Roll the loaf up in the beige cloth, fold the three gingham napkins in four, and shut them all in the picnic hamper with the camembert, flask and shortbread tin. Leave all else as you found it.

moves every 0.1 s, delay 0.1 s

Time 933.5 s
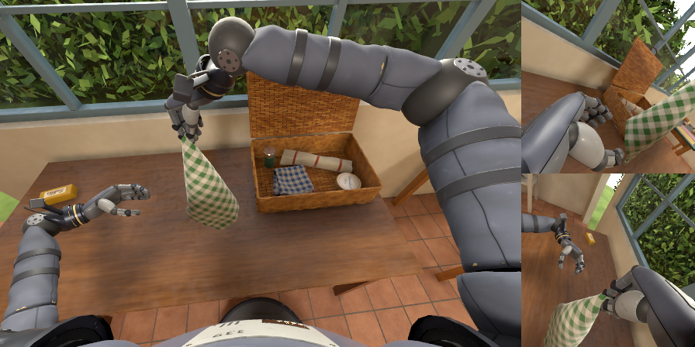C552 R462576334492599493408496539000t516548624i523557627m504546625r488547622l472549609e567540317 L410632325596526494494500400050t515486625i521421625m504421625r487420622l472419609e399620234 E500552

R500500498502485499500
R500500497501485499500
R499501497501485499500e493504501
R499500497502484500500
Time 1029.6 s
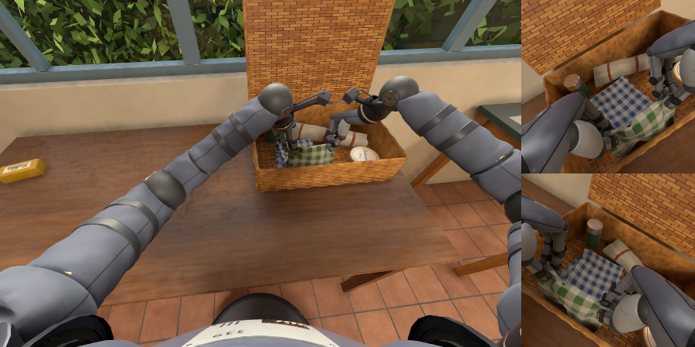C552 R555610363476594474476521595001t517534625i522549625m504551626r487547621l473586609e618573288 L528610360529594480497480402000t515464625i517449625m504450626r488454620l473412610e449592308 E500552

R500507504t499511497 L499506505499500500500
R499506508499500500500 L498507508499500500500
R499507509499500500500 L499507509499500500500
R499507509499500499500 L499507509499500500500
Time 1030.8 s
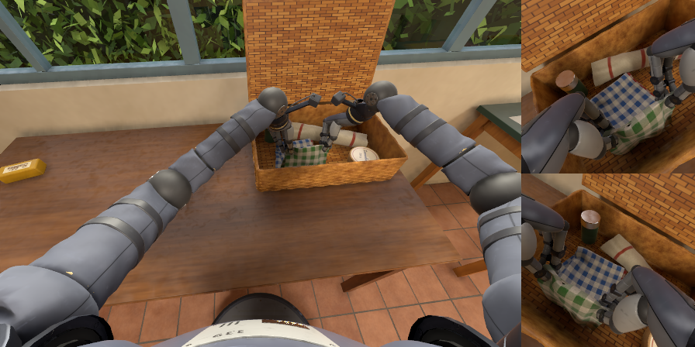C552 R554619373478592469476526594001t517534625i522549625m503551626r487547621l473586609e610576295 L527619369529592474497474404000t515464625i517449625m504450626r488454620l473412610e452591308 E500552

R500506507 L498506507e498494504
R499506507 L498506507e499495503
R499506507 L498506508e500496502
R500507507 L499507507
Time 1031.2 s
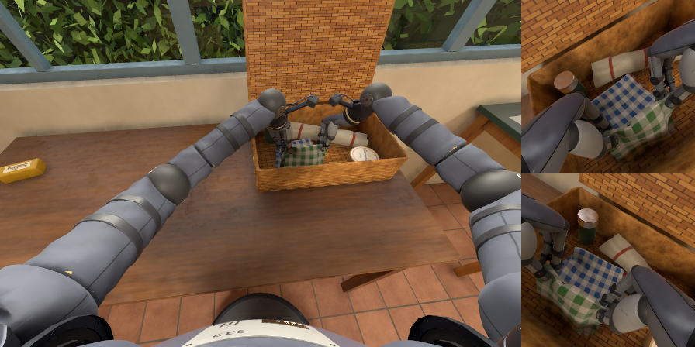C552 R554622376477592469476526594001t517534625i522549625m503551626r487547621l473586609e607577297 L526622373529592474497474403000t515464625i517449625m504450626r488454620l473412610e451588310 E500552

R500507507 L499507507
R500506507 L499506506e501496502
R500503504 L499503504e499495502
hold
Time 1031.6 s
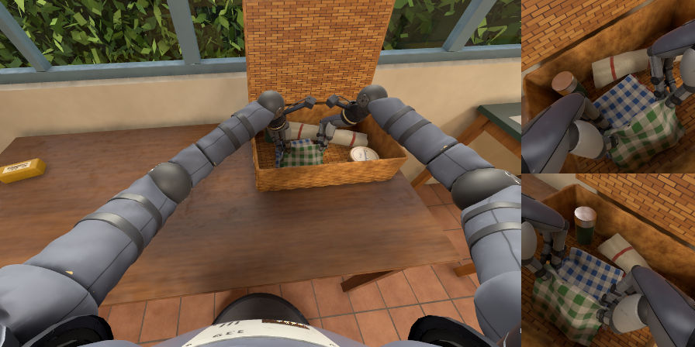C552 R554625379478592469476526594001t517534625i522549625m503551626r487547621l473586609e605578299 L526625376529592474497474404000t515464625i517449625m504450626r488454620l473412610e452587310 E500552

Rt499513496
R500500500t500515495i498491496m501494497
Rt500517494i498490496
Rt500519493i498489495m501493496
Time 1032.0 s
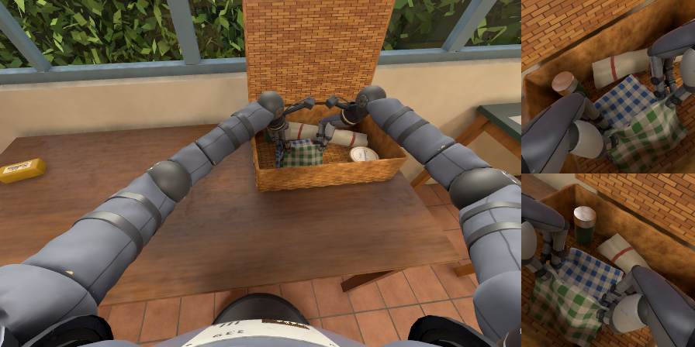C552 R554625379478592469476526594001t517534625i522549625m503551626r487547621l473586609e604578299 L526625376529592474497474403000t515464625i517449625m504450626r488454620l473412610e452587311 E500552

Rt500517495i499489496m501494497
Rt500519493i498488495
R500500501t500520493m501493497 L500501501
R500503504t499513495i498491496m500495497 L499503504
R500505507t500511496i501492497m500495497 L499505507e501494503
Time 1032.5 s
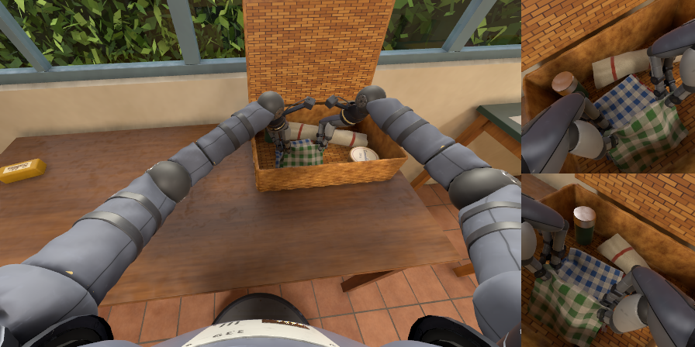C552 R554626380478592469476526594000t516535625i519549625m504551627r487547621l473586609e604578299 L526626376529592474497474403000t515464625i517449625m504450626r488454620l473412610e452587311 E500552

R500506508t501511497 L499506508e501492504
R499506509 L498506509e502493503
R499506508 L499506508e503493502
R499506508 L499506508e504493502
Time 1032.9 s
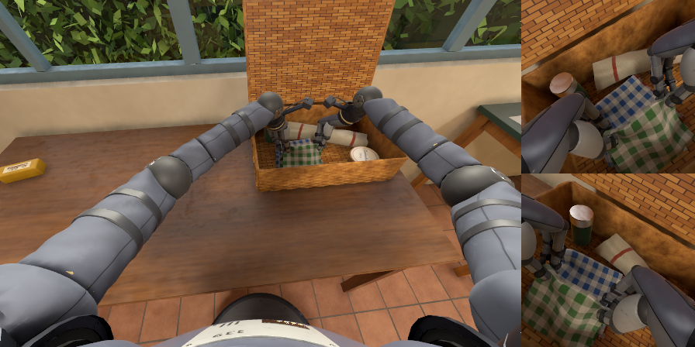C552 R553628383477592469476526594001t516534625i521549625m503551626r487547621l473586609e601579301 L525628380529592474497474404000t515464625i517449625m504450626r488454620l473412610e453584312 E500552

R499506508 L498506508e504494502
R499506509 L498506509e505494502
R499505509 L499506509e506494501
R500505509 L499505509e507493502
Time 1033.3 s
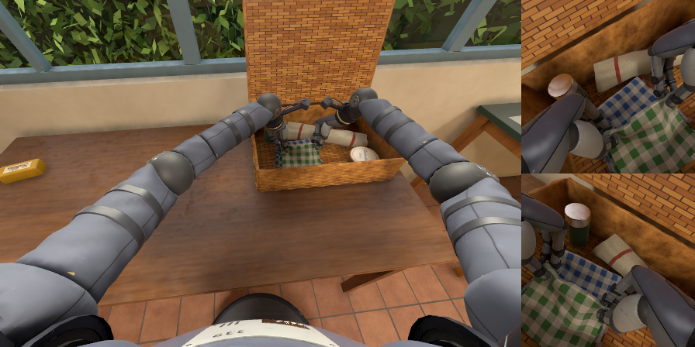C552 R553631387477592469476526594001t516534625i521550625m503551626r487547621l473586609e597579304 L525631383529592474497474404000t515464625i517449625m504450626r488454620l473412610e455581313 E500552

R499504510 L499504510e510491502
R499503511 L499503511e512491501
R498503512 L499503511e514490500
R499503512 L498503512e517489500
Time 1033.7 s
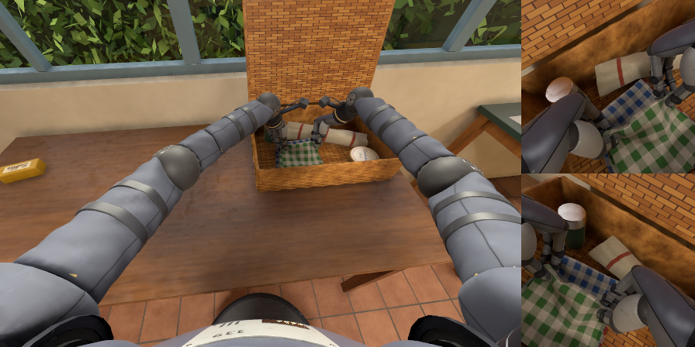C552 R552632390477592469476526594001t516534625i521550625m503551626r487547621l473586609e591578307 L525633387529592474497474404000t515464625i517449625m504450626r488454620l473412610e459577313 E500552

R499502511 L499503512e521487498
R499503509500501499500 L499502510
hold
R500500502
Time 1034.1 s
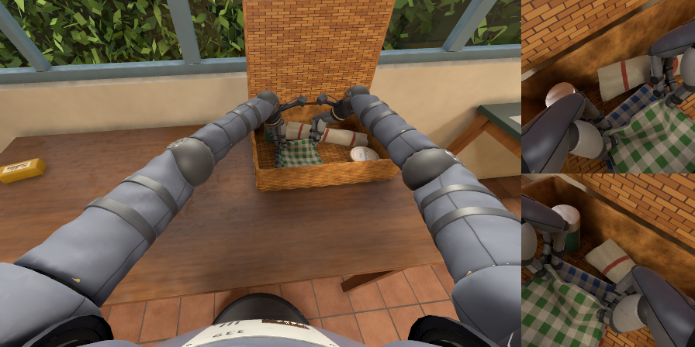C552 R552634396478592469476526594001t516534625i521550625m503551626r487547621l473586609e584577310 L524634392529592474497474404000t515464625i517449625m504450626r488454620l473412610e468572313 E500552

L499500500
hold
hold
hold
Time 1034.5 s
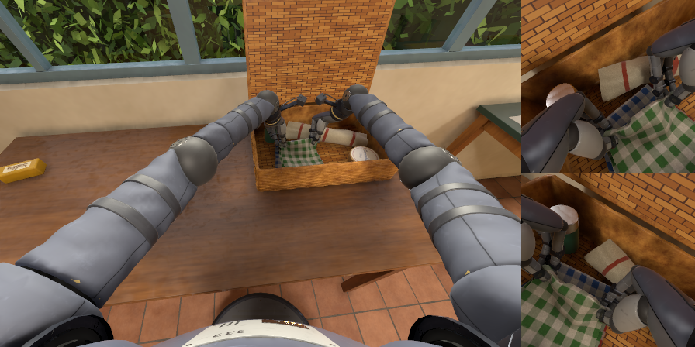C552 R552634396478592469477526594001t516534625i521550625m503551626r487547621l473586610e583576311 L524634393529592474497474403000t515464625i517449625m504450626r488454620l473412610e469572313 E500552

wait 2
R500501499t499510497i499494498m501497498r500502500l500499500 L499501500t502480492i503514494m500505496r500497501l500501500
R500503498t499503498i500503500m501505499r500509501l499493501 L500503499t501491496i504503498m500497498r499490502l499505501
R501504498t499496500i500513501m500512500r499515501l499487500 L500503498t500504499i502489501m500487499r499485502l500514500
R501504498t499493500i500513500m500512500r499515500l500487500 L500503498t499509500i499485500m500486499r499486501l502515498
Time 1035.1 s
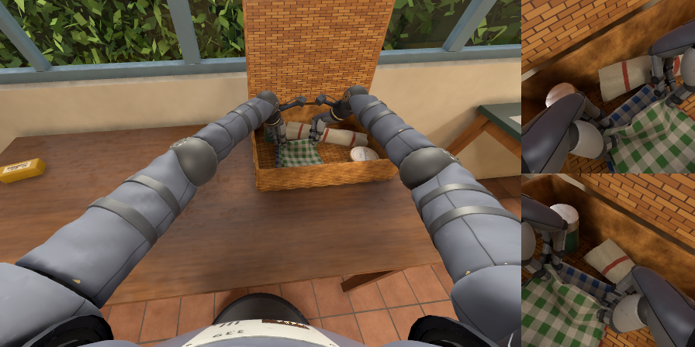C552 R552634396478593469477526594002t516535625i521550625m504552626r487550622l473583610e584577310 L524635393529592474497474403000t516463624i522448626m504448626r488451621l472416611e469572313 E500552

R500503498t499492500i500515500m500511500r501510499 L500504498t499512501i499484500m500488500l502513498e496500501
R499503498i500508499r500505499l501495499 L501504497t499507501i500493499m500494500r500496499l500503499e496499501
Rt500498500r501503500 Lt500502500m500498500r500495500l499500500
R500501499 Li500501500
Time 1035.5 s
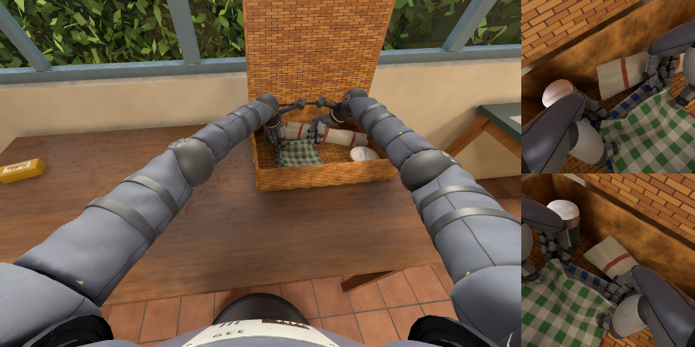C552 R552636395478592469477526594024t515527624i521566626m504566625r487565621l473570610e584578310 L524636392528592474497474403025t515473624i521432626m504433625r487437622l474432610e467573313 E500552

hold
Rm500499500
hold
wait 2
R500495500 L500495501
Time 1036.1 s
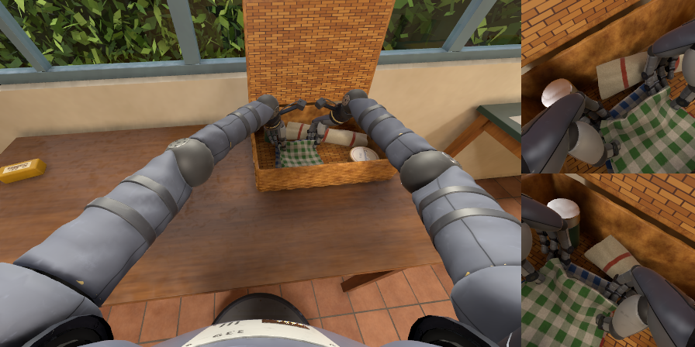C552 R552637395478592469477526594024t515527624i521566625m504566625r488567621l473568609e585578310 L524637392529592474497474403025t515473624i521433625m504433625r487433622l473431609e467573313 E500552

R500490501 L500490501
R500488502 L499488501
R499488502 L499489501
R499489502 L500489502e499491502
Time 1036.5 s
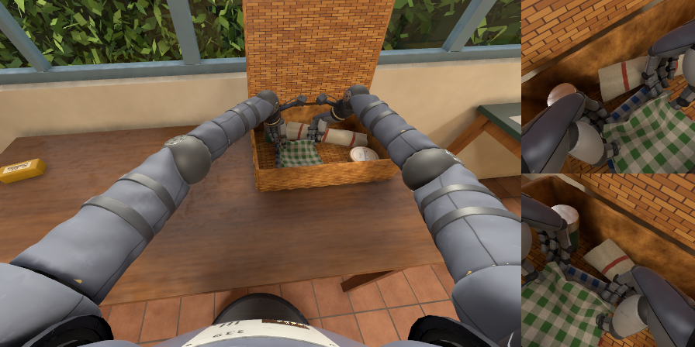C552 R552633395478592469477526594024t515527624i521566625m504566625r488567621l473568609e585577310 L524633392528592474497474403025t515473624i521433625m504433625r487433622l473431609e465572314 E500552

R499490502 L500489503
R500490502501499501500 L499490503501500500500
R500490503 L500491502
R500490503501500500500 L499490503501500500500
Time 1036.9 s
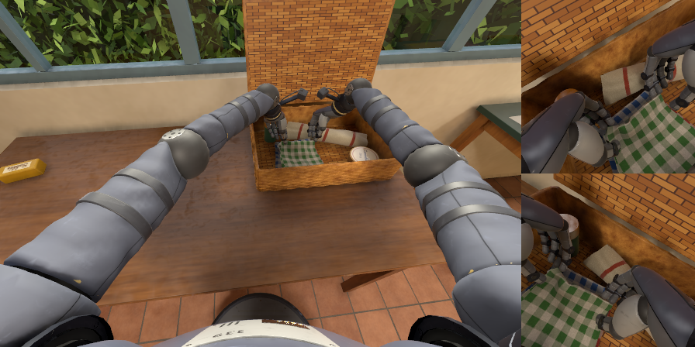C552 R552628396477593470476525594024t515527624i521566625m504566625r488567621l473568609e585575311 L524629393529592475497475403025t515473624i521433625m504433625r487433622l473431609e465569314 E500552

R499490502 L500490502501500500500
R500489500502500500500 L500489500502500500500
R501488497502500501500 L500488497502500500500r501500500
R501488495502500501500 L499487495502500500500
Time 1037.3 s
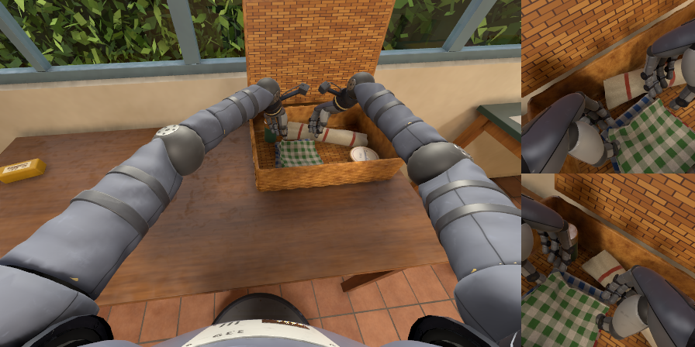C552 R552625397478593471476523594024t515527624i521566625m504566625r488567621l473568609e586573311 L524625394529593477497477403025t515473624i521433625m504433625r487433622l473431609e463567315 E500552

R500487495502500501500 L500487495503500500500
R500487495503500501500e515497494 L500487495503500500500
R500487495503500501500 L501487495502500500500r499500500
R500487495502500501500 L501487495502500499500
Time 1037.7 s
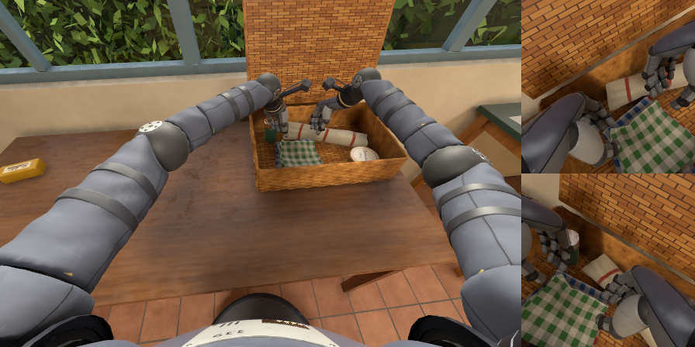C552 R552619395476594475476519595024t515527624i521566625m504566625r488567621l473568609e592573308 L524619392528594481498481402025t515473624i521433625m504433625r488433622l473431609e456566317 E500552

R500488495502500500500 L501488495503500499500
R501488495503500500500 L499488495503500500500
R500487495503500501500 L500488495502500500500
R501487495502500501500 L500487495502500500500e491491502
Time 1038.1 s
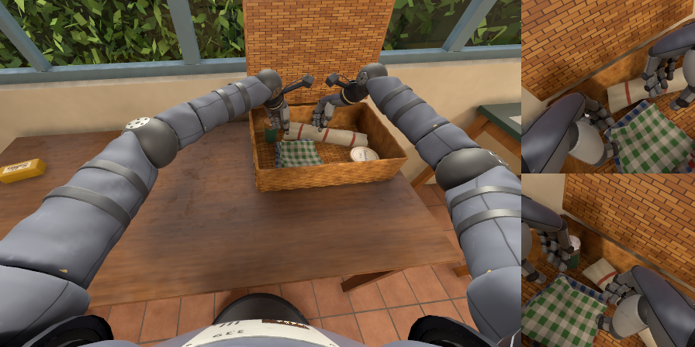C552 R552613393476595479476515596024t515527624i521566625m504566625r488567621l473568609e597572306 L524613390529595485498485401025t515473624i521433625m504433625r487433622l473431609e450565317 E500552

R501487495502500501500 L501487495502501500500
R501487496502500501500 L500487496503500500500
R500488496502500501500 L500488496503500500500
R499493497 L500493497
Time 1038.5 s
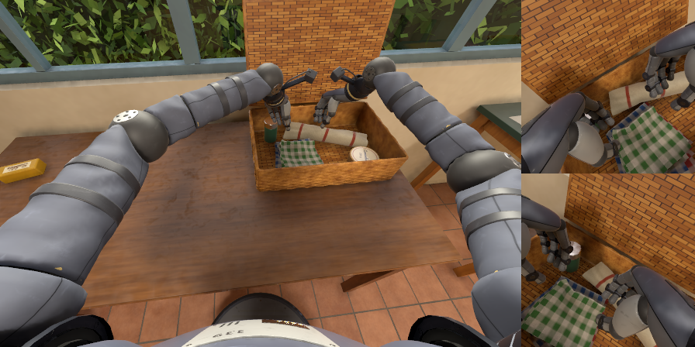C552 R553608392475595482476512596024t515527624i521566625m504566625r488567621l473568609e601571304 L524608388529595488497488401025t515473624i521433625m504433625r487433622l473431609e447561318 E500552

hold
R500500500500500500500 L500500500
L500500500
hold
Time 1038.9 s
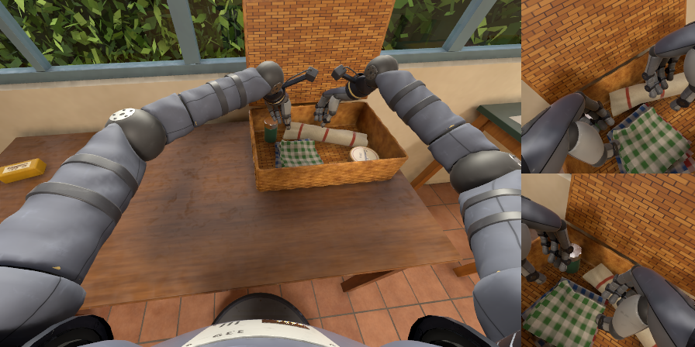C552 R552606391474595483476511596024t515527624i521566625m504566625r488567621l473568609e602571303 L524607388529595489497490401025t515473624i521433625m504433625r487433622l473431609e446561318 E500552

R500495499e501494500 L500495499e500496500
R500488499e501486500 L500488500e500488500
R500480500e501480500 L500481500e500481500
R499475500e500479501 L500475499e500479500
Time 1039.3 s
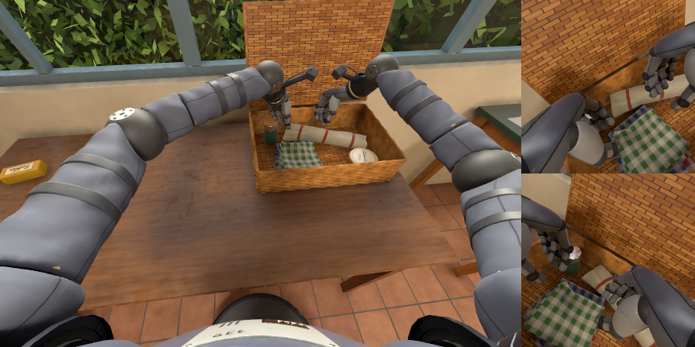C552 R553606391474595483476511596024t515527624i521566625m504566625r488567621l473568609e602572303 L524606388529595489497490401025t515473624i521433625m504433625r487433622l473431609e446562318 E500552

R500478500e500481500 L500478499e500481500
R500480500e500481500 L499479500e500481500
R500481500e500481500 L500481500e500481500
R500482500e500482500 L500482500e500481500
